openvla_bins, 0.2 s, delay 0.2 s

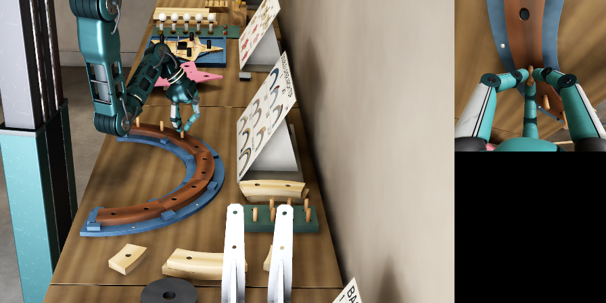R -141 -80 2079, -2 89 45, -100 -2 -1, 8, tips 0 -12 152, 10 6 152, -11 6 152. Base. Camera 1788, 2 -89 -45

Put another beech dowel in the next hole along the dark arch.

128 131 129 128 128 128 0 128 128 128 128 128 128 128 128 128 128 128 128
